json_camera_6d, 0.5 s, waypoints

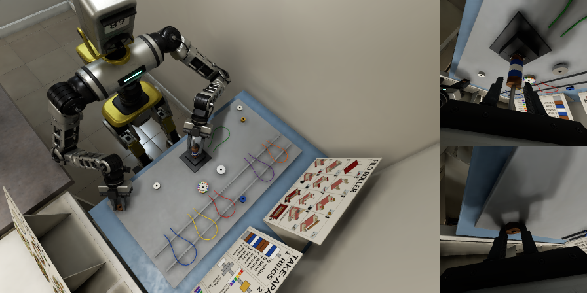R -412 250 914, -5 90 44, 100 2 7, 27. L -109 10 956, -20 88 43, 97 25 -6, 42. Base. Camera 984, 6 -44 -90
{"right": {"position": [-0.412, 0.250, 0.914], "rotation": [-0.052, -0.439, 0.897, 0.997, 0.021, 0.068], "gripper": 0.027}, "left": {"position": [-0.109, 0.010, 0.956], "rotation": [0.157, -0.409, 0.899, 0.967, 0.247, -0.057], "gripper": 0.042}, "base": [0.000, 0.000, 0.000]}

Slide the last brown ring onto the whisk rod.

{"right": {"position": [-0.412, 0.250, 0.913], "rotation": [-0.052, -0.439, 0.897, 0.997, 0.021, 0.068], "gripper": 0.000}, "left": {"position": [-0.109, 0.010, 0.956], "rotation": [0.158, -0.410, 0.898, 0.967, 0.246, -0.057], "gripper": 0.042}, "base": [0.000, 0.000, 0.000]}
